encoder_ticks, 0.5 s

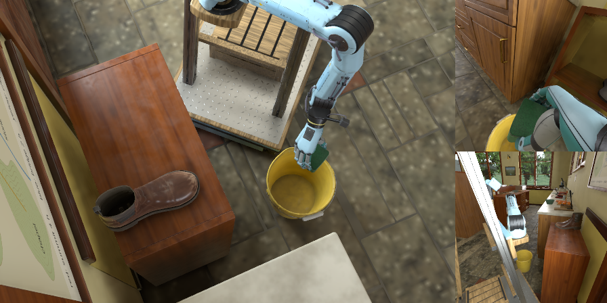R joints -75 69 -3 114 60 -42 42, 504 401 581, 13 38 -92, 95 -33 0, 76, tips 15 0 124, 21 90 125, 4 91 125, -13 87 121, -27 86 109. Torso joints 571. Camera 1162 286 2402, -30 -9 -95, -36 93 2
1195,2837,2012,3347,2732,1570,2531,76,15,0,124,21,90,125,4,91,125,-13,87,121,-27,86,109,571

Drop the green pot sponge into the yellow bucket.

1197,2862,2014,3330,2726,1565,2539,60,15,6,124,21,88,126,4,89,125,-13,85,121,-27,87,109,570
